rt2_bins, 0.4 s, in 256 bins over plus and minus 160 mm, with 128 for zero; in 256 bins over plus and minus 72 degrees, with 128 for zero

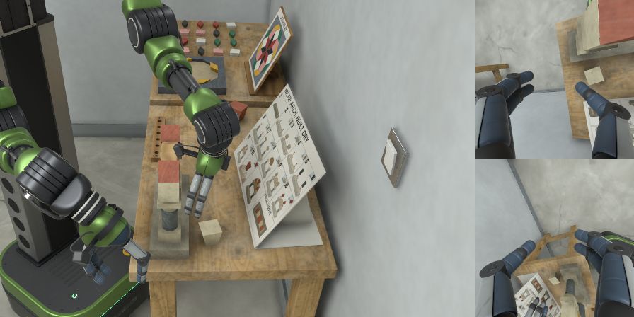R 692 -351 1016, 22 3 -97, -90 -39 -22, 61, tips 0 -39 145, 12 38 146, -12 38 146. L 658 -79 983, -5 -29 -96, -39 89 -25, 65, tips 0 42 145, 12 -40 146, -12 -40 147. Base. Camera 1170 -734 1772, -42 66 -62, 81 58 7

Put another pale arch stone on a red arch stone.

0 128 128 128 128 128 128 132 128 128 128 128 128 128 128 128 128 132 144 109 130 138 188 124 128 128 128 128 128 128 128 128 128 128 128 128
